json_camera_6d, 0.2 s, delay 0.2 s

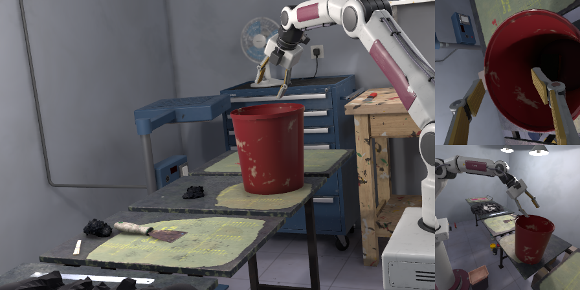R 170 -191 2053, -21 64 74, 76 58 -29, 76. Camera 557, -10 -98 -19
{"arm": {"position": [0.170, -0.191, 2.053], "rotation": [0.615, -0.496, 0.613, 0.759, 0.583, -0.289], "gripper": 0.076}}

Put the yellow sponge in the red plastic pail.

{"arm": {"position": [0.176, -0.197, 2.035], "rotation": [0.604, -0.501, 0.619, 0.767, 0.575, -0.283], "gripper": 0.076}}
